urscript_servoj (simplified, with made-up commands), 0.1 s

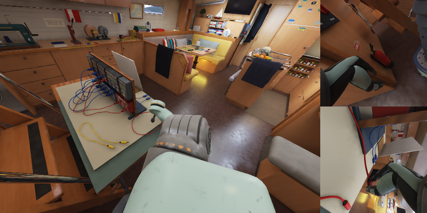R joints -21 23 37 125 22 -91 23, 197 -628 899, -34 -57 -75, 84 -55 4, 3, tips 12 28 104, 13 49 106, 6 38 55. L joints -27 31 -23 75 5 3 16, 130 338 538, 0 0 -100, -99 17 0, 13, tips 13 -21 105, 13 -57 105, 5 -37 62. Torso joints 279. Base. Head -72 40. Camera 60 -82 1415, 17 -73 -66, -95 -30 8
right: servoj([-0.3725, 0.4072, 0.6526, 2.1777, 0.3822, -1.5936, 0.3997])
right: rq_move(247)
right: set_thumb([0.012, 0.028, 0.104])
right: set_index([0.013, 0.049, 0.106])
right: set_middle([0.006, 0.038, 0.055])
left: servoj([-0.4723, 0.5365, -0.4078, 1.3043, 0.0955, 0.0521, 0.2876])
left: rq_move(215)
left: set_thumb([0.013, -0.021, 0.105])
left: set_index([0.013, -0.057, 0.105])
left: set_middle([0.005, -0.037, 0.062])
set_torso([0.279])
set_base([0.000, 0.000, 0.0000])
set_head([-1.2642, 0.7026])

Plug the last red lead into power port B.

right: servoj([-0.2406, 0.3209, 0.6137, 2.2490, 0.3248, -1.8494, 0.4738])
right: rq_move(255)
right: set_thumb([0.013, 0.040, 0.101])
right: set_index([0.015, 0.037, 0.102])
right: set_middle([0.005, 0.037, 0.054])
left: set_middle([0.005, -0.037, 0.063])
set_base([0.000, 0.000, -0.0006])
